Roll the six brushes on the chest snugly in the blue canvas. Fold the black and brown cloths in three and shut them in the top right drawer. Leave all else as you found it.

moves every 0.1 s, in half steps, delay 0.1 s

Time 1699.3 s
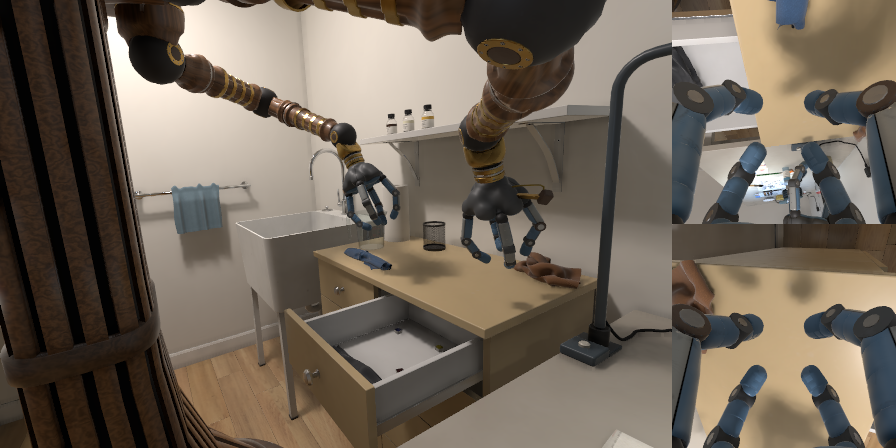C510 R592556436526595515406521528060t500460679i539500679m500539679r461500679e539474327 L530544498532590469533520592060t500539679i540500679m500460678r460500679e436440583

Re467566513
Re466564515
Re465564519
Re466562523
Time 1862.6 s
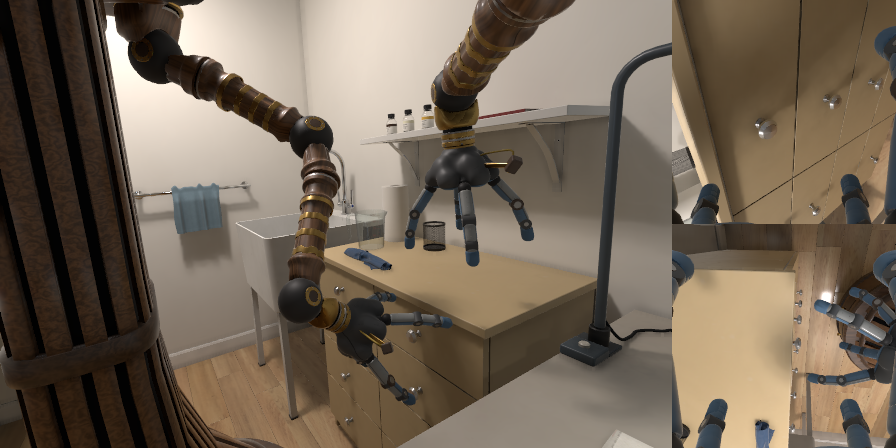C510 R563541416509599505404507526196t500390678i610500678m500610678r390500678e540447313 L525600424567564538496554416195t500610679i615500676m500386677r391500679e487482469

L433452516491500518500m500506503
L434448525491498518500
L439444532491498518500r499500500
L445446538492498519500
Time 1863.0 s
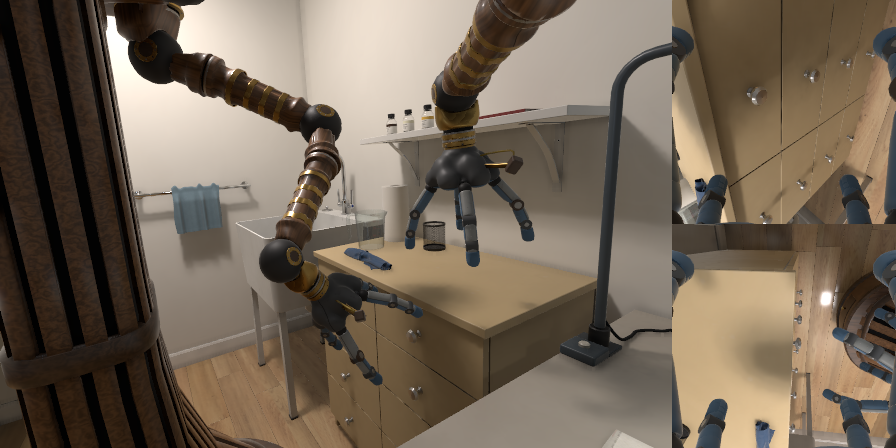C510 R563541416509599505404507526196t500390678i610500678m500610678r390500678e540447313 L512590429559574533490547412195t500610679i610500679m500390679r391500679e492473484

L458448542493498517500
L468450547493498517500
L471450550491500516500
L472452552491500516500
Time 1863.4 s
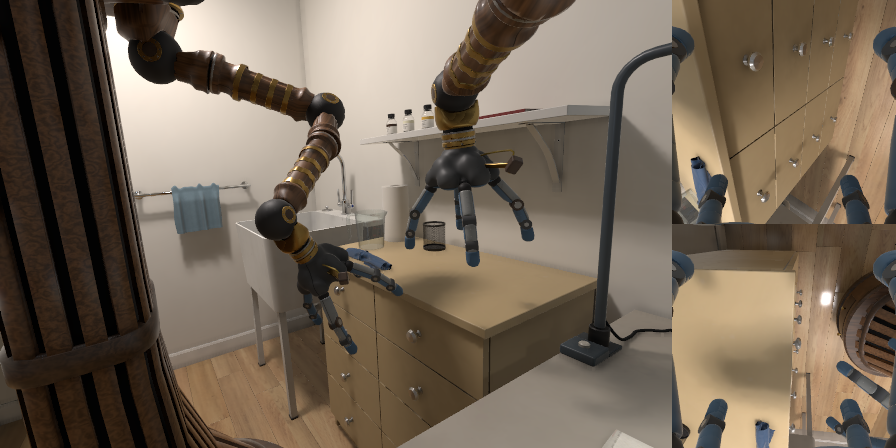C510 R563541416509599505404507526196t500390678i610500678m500610678r390500678e540447313 L504578439548584526483538409195t500610679i610500679m500390679r390500679e495463501

L472452554494498515500
L472450554494498515500
L471450556494498515500e487448588
L470450558494500515500e480448590
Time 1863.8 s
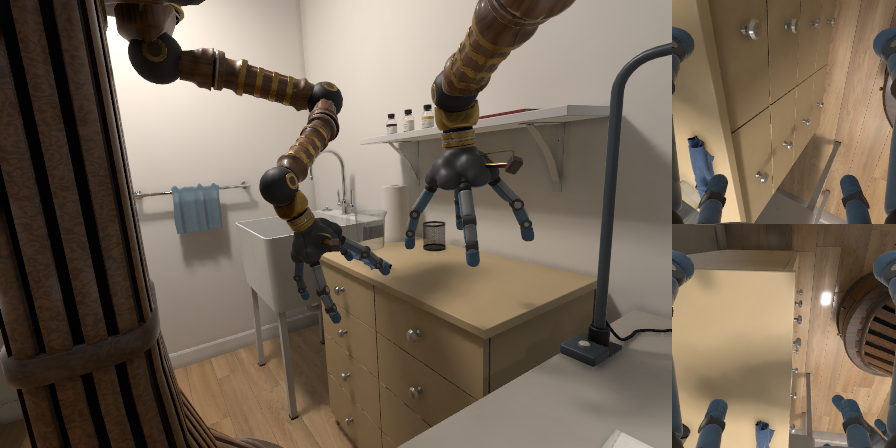C510 R563541416509599505404507526196t500390678i610500678m500610678r390500678e540447313 L497568451539590522480531407195t500610679i610500679m500390679r390500679e493452519

L470452558493500517500
L472454559491498516500
L472454559492498514500
L472456559494500515500
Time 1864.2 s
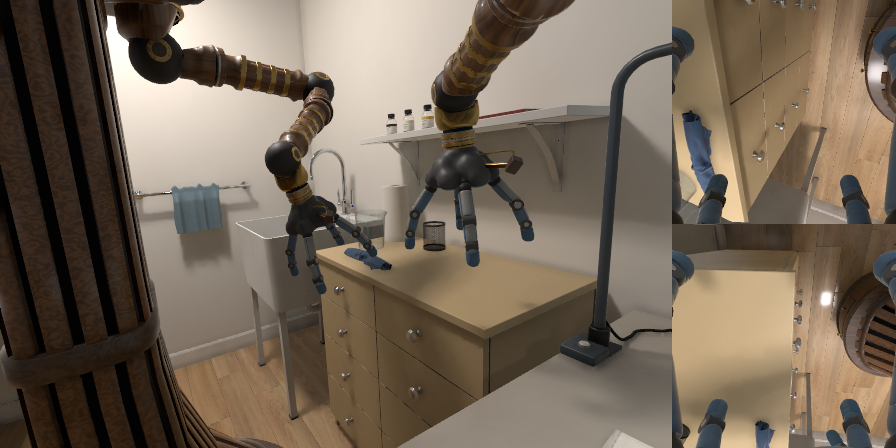C510 R563541416509599505404507526196t500390678i610500678m500610678r390500678e540447313 L492559462530594516478524405195t500610679i610500679m500390679r390500679e486439538

L474458559494500515500
L476462560492498514500
L478464560492498512500
L483466559495500511500
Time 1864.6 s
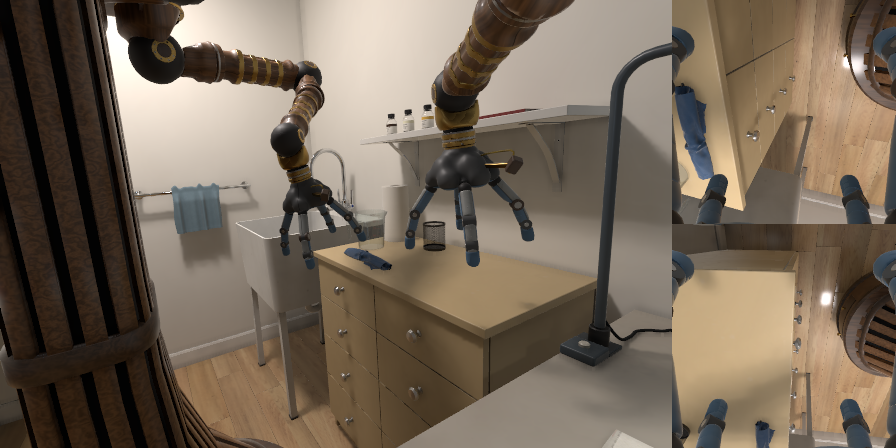C510 R563541416509599505404507526196t500390678i610500678m500610678r390500678e540447313 L487550475520597511476516404195t500610679i610500679m500390679r390500679e476426554

L488470557495500509500
L489474553495500509500
L490476547495500509500
L494480542496500507500
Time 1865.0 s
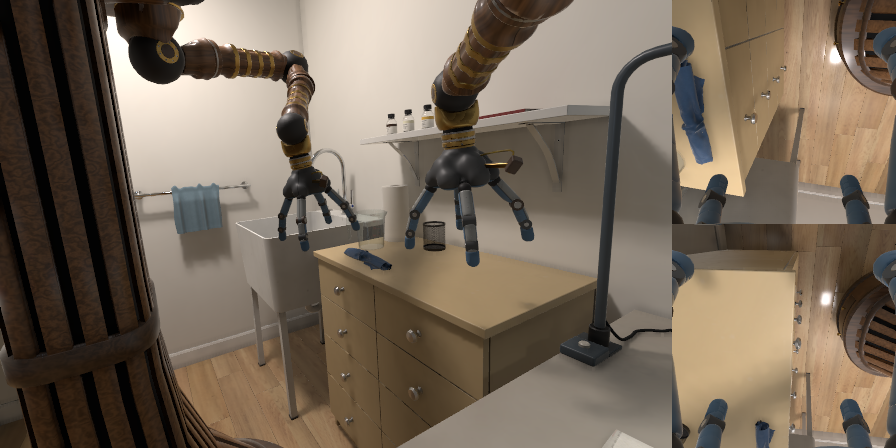C510 R563541416509599505404507526196t500390678i610500678m500610678r390500678e540447313 L484545486514599507474511404195t500610679i610500679m500390679r390500679e465414564

L495484538498500506500e472456517
L494486534498498506500
L495488526
L496492520499500504500
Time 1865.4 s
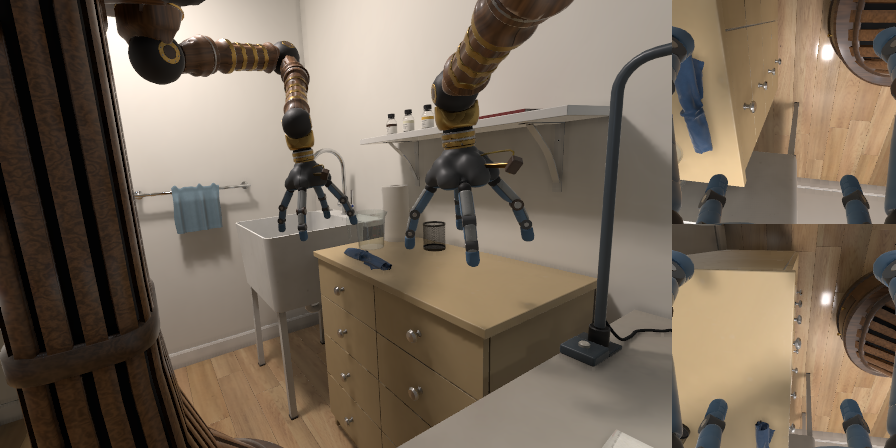C510 R563541416509599505404507526196t500390678i610500678m500610678r390500678e540447313 L483541494510599506475508404195t500610679i610500679m500390679r390500679e459406568

hold
L497498503
hold
hold
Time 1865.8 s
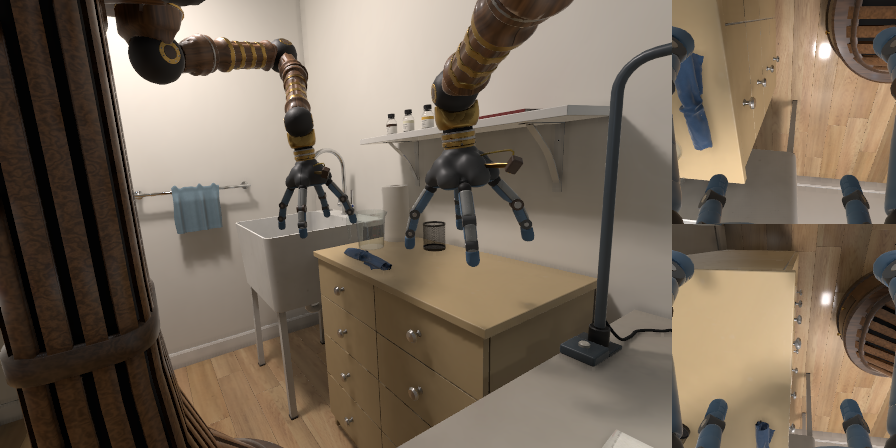C510 R563541416509599505404507526196t500390678i610500678m500610678r390500678e540447313 L483541494509599505474507404195t500610679i610500679m500390679r390500679e458405568

hold
hold
hold
hold
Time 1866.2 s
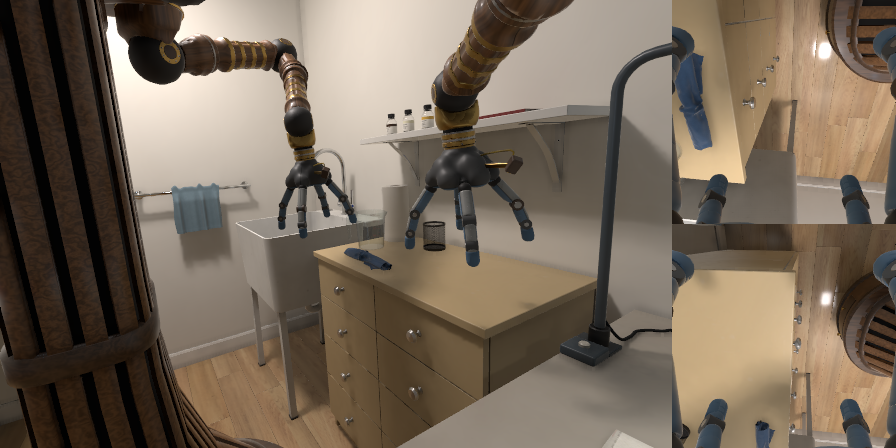C510 R563541416509599505404507526196t500390678i610500678m500610678r390500678e540447313 L483541494508599505474507404195t500610679i610500679m500390679r390500679e458405568

hold
hold
hold
hold
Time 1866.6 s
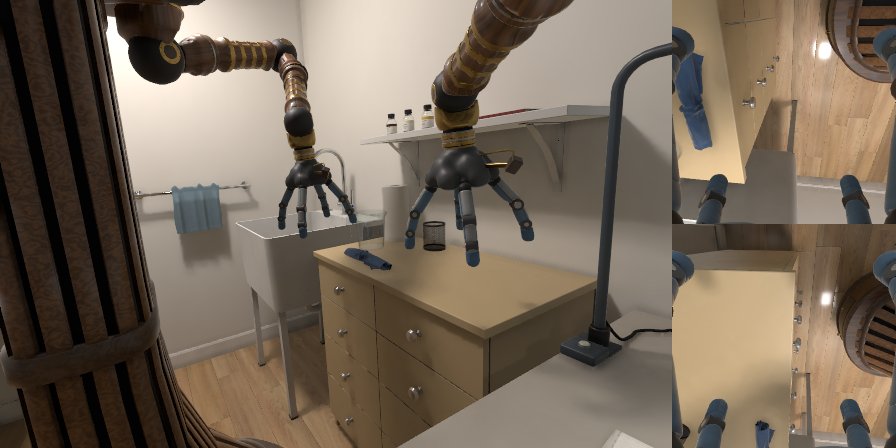C510 R563541416509599505404507526196t500390678i610500678m500610678r390500678e540447313 L483541494508599505474507404195t500610679i610500679m500390679r390500679e458405568

done
